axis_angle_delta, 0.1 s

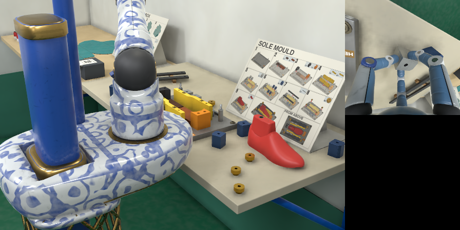R 307 596 864, 3 24 -97, 13 96 25, 28, tips 0 -18 143, 23 8 145, -23 8 146. Base. Camera -401 -962 1487, 47 79 -40, 86 -51 -1

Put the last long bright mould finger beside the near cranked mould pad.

position: -0.1 -0.1 3.8; rotation: 0.96 -0.28 -0.11 0.1; gripper: 1.2; thumb: 0.0 1.3 -0.7; index: -3.0 -0.9 -1.7; middle: 3.1 -1.1 -1.9
base: 0.0 0.0 0.0
